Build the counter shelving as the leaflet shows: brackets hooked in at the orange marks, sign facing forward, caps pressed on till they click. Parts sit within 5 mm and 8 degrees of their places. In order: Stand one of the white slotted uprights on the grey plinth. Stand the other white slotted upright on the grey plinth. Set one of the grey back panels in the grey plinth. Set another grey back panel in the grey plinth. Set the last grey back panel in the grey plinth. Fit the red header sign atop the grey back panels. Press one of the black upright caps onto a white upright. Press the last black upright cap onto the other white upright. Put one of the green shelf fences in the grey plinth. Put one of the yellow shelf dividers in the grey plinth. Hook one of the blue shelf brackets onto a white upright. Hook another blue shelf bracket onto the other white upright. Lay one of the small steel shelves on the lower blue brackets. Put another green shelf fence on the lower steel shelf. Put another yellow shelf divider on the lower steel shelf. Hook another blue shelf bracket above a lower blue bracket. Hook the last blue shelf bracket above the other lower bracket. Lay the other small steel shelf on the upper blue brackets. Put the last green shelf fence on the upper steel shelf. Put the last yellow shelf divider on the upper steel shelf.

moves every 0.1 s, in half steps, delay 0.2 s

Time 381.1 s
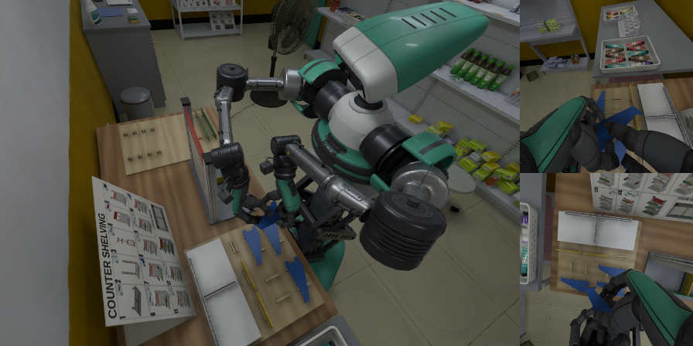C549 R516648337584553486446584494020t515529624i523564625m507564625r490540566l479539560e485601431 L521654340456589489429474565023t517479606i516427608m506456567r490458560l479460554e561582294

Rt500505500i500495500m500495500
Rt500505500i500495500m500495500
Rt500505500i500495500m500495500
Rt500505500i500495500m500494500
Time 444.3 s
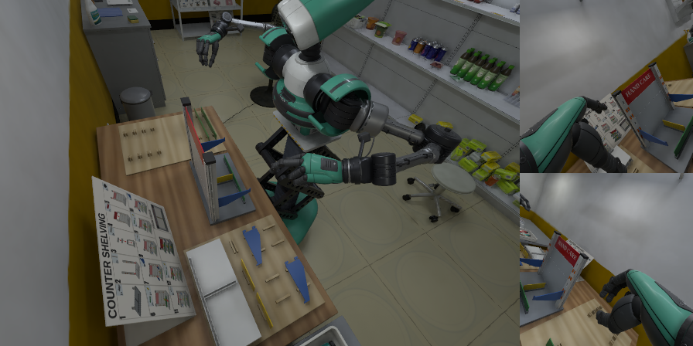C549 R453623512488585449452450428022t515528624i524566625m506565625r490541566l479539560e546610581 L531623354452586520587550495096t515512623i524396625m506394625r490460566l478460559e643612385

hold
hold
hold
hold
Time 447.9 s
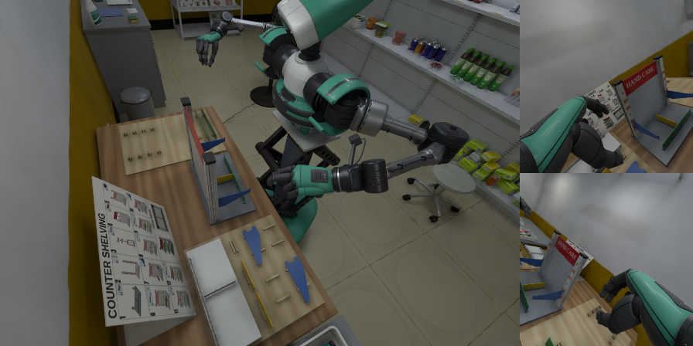C549 R453623512488585449452450428022t515528624i524566625m506565625r490541566l479539560e546610581 L529630350467589532594533507073t515495625i524408626m506407625r490460566l478460559e639604377

L468562460528472453500t500491500i500511500m500512500
L468562460524470452500t500491500i500512500m500512500
L466564461520468451500t500492500i500511500m500505500
L466564461514464453500t500497500i500506500m500505500
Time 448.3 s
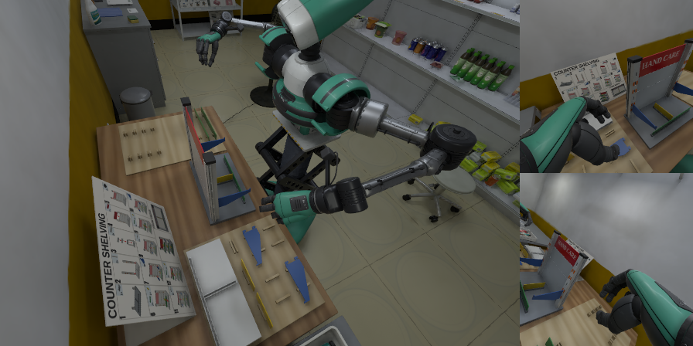C549 R453623512488585449452450428022t515528624i524566625m506565625r490541566l479539560e546610581 L523643343489587549596497527047t515483625i524420626m506423626r490460566l478460559e627596362

L465562459509462453500t500499499
L465560459504460454500t501494498i500504499m500506499r500500498l501500499
L463560460500458456500t500497499i500502499m500501499r500500499l500501500
L463558460494456458500t500494499i500503499m500502499r500500499l500500499
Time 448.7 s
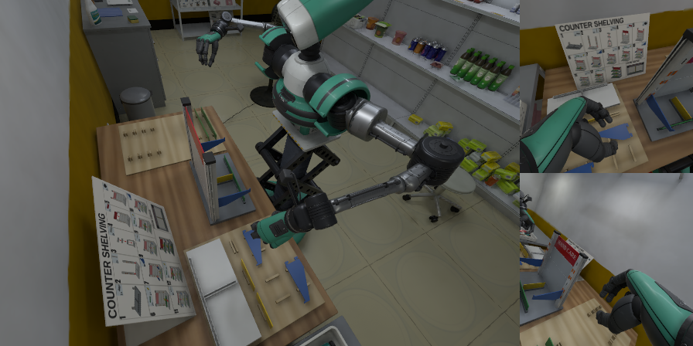C549 R453623512488585449452450428022t515528624i524566625m506565625r490541566l479539560e546610581 L517656335504581558580463547031t515477625i524430626m506431626r490460566l478460559e613599350

L463556460490454457500t500502501i500499501m501498501r500500501l500500501
L465550459485454461500t500502501i500499501
L463546458480454465500
L463540458472454467500e420532487
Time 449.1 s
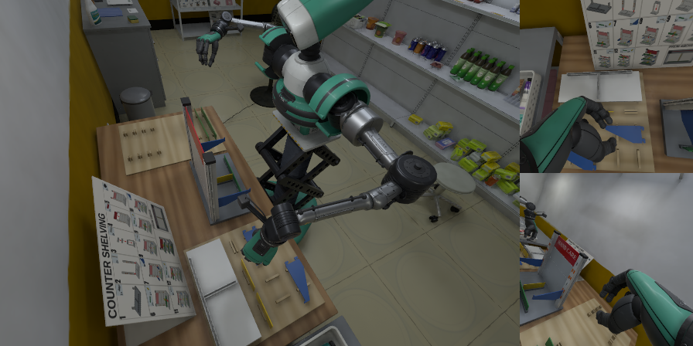C549 R453623512488585449452450428022t515528624i524566625m506565625r490541566l479539560e546610581 L510668327511580559548444567024t515472624i524433625m506433625r490460565l478461559e598608342

L461534458469454470500
L461526458465454476500
L459522459461456479500
L457512460456458483500
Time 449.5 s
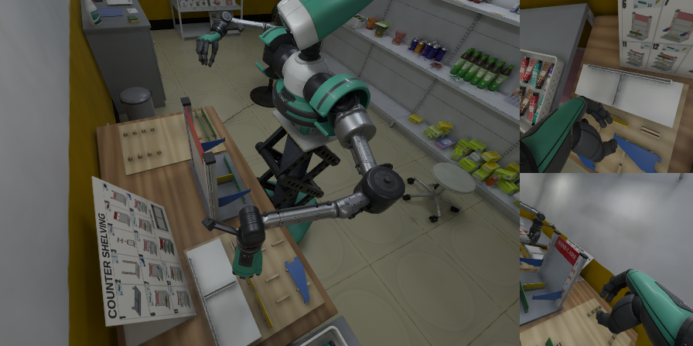C549 R453623512488585449452450428022t515528624i524566625m506565625r490541566l479539560e546609581 L502677318512586549509449586028t515474624i524432626m507431626r490460566l479461560e581616340

L456506462454460488500
L456500464451462493500
L458500468454466494500
L461510471458472495500
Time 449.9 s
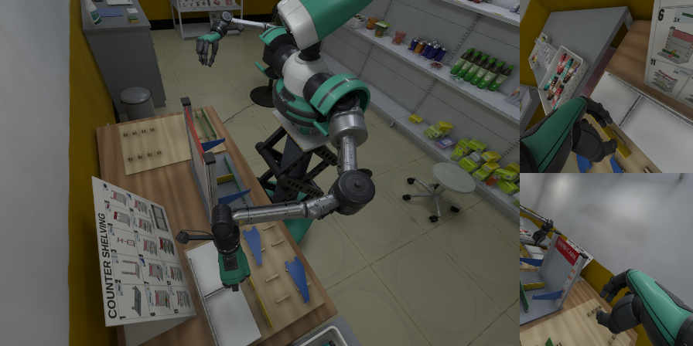C549 R453623512488585449452450428022t515528624i524566625m506565625r490541566l479539560e546609581 L494681309511596527477476594028t515474624i524432626m507431626r490460566l479461560e566621341

L469526477465476497500
L482538485478486499500
L493540492
L499526498
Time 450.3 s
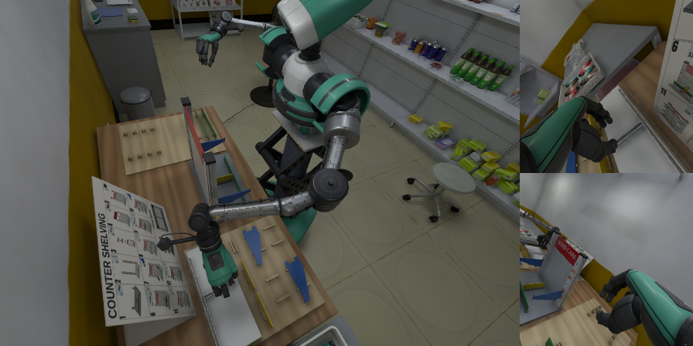C549 R453623512488585449452450428022t515528624i524566625m506565625r490541566l479539560e546609581 L486684303511599502457503590028t515474624i524432626m507431626r490460566l479461560e552624345

L500508500498500501500
hold
hold
L503520503
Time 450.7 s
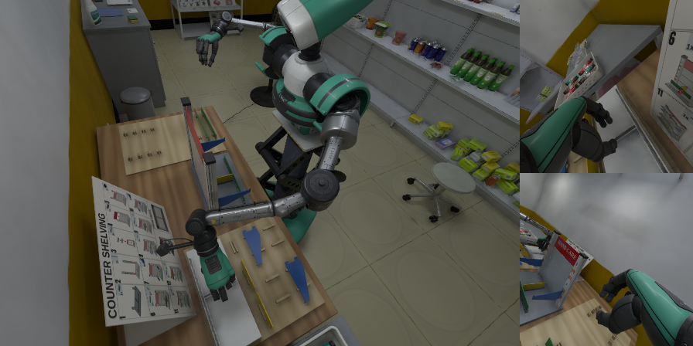C549 R453623512488585449452450428022t515528624i524566625m506565625r490541566l479539560e546610581 L485690302511599498455507589028t515474624i524432626m507431626r490460566l479461560e550627346

L504542505499500498500
L504548505e490512508
L501536502
L498524501
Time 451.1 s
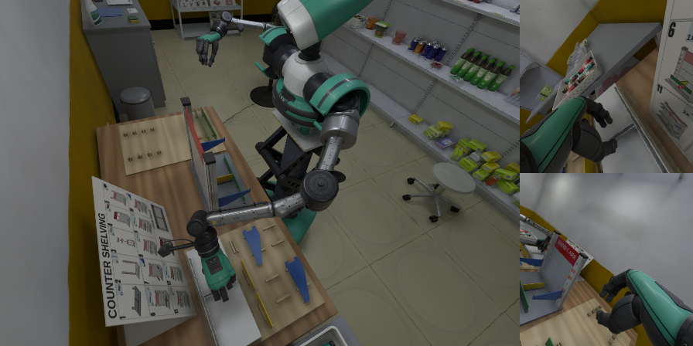C549 R453623512488585449452450428022t515528624i524566625m506565625r490541566l479539560e546610581 L486694302511599498455507589028t515474624i524432626m507431626r490460566l479461560e550628347

L500518500
hold
hold
L502506499
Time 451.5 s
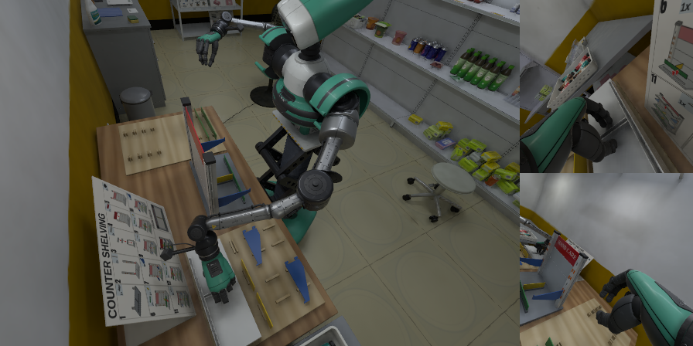C549 R453623512488585449452450428022t515528624i524566625m506565625r490541566l479539560e546609581 L485700303512599497455508589028t515474624i524432626m507431626r490460566l479461560e548630348

Lt500501500
Lt500497500i500504500m500504500
Lt500495500i500506500m500506500
Li500506499m500506499
Lt500495500i500506500m500506500
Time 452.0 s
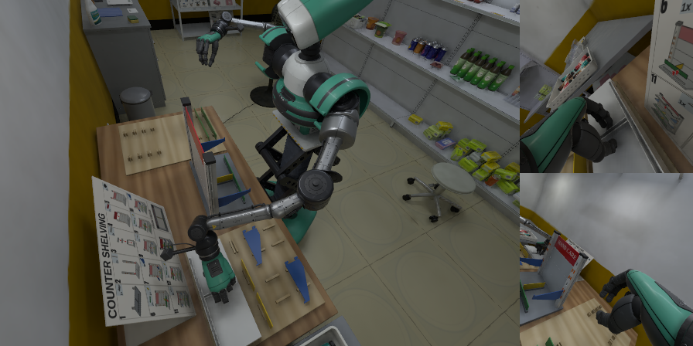C549 R453623512488585449452450428022t515528624i524566625m506565625r490541566l479539560e546609581 L485700303511599497455507589025t515474624i524434626m507433626r490460566l479461560e548630348

Lt500496500i500505500m500506500
Lt501495500i500505500m500505500
Lt501495500i500506500m500506500
Lt501495500i500501500m499501500
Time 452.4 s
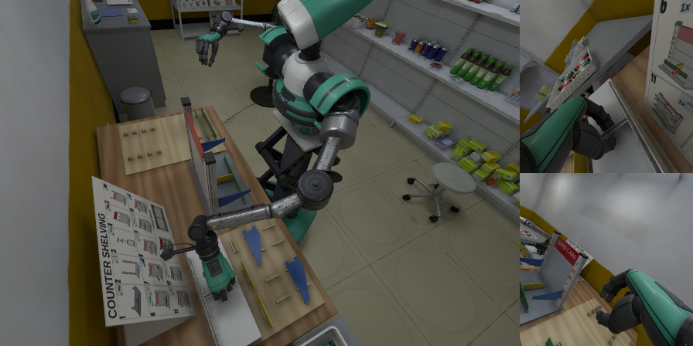C549 R453623512488585449452450428022t515528624i524566625m506565625r490541566l479539560e546609581 L485700303511599497455507589014t514469625i524441626m507441626r490460566l479461560e548630348

Lt500495500m499500499
Lt500494500
Lt500494499
Lt501494498i499505498m500505498l500500499
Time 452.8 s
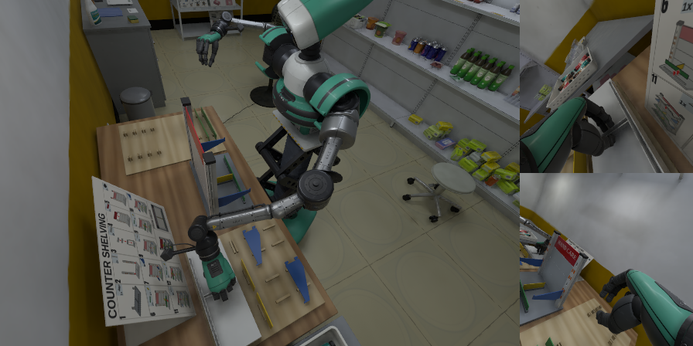C549 R453623512488585449452450428022t515528624i524566625m506565625r490541566l479539560e546609581 L485700303511599497455508589008t515465625i524442626m506442626r490460566l479461560e548630348

Lt502487495i498510497m500509497r500500497l500500498
Lt503479491i497514495m499512494l501500497
Lt503478490m499512494r500500497
Lt503478491r500500497l501499497
Lm500511495r500500497
Lr500500497l500500498
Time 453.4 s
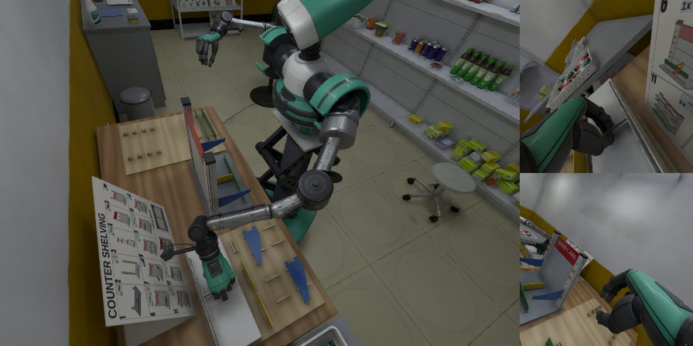C549 R453623512488585449452450428022t515528624i524566625m506565625r490541566l479539560e546609581 L485700302511599497455508589004t514463624i524444626m506443625r490460563l479461557e548630348

Lr500500497l500500498
L500500500
L500480500r500499497l500499498
L500452500
